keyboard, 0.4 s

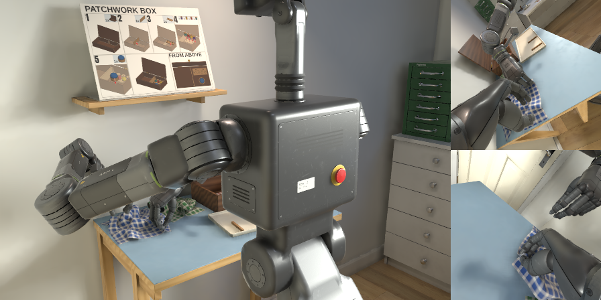R -214 581 1222, -6 100 -5, -79 -7 -61, 0, tips 16 45 121, 23 58 124, 6 55 123, -10 43 56, -22 42 51. L -333 492 1143, 0 100 0, -81 0 -58, 26, tips 15 -26 125, 24 -67 126, 6 -68 126, -10 -40 66, -22 -39 60. Base. Camera 604, 0 26 97, 100 2 0

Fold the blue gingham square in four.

R> d8 r9 k1 e1 j1
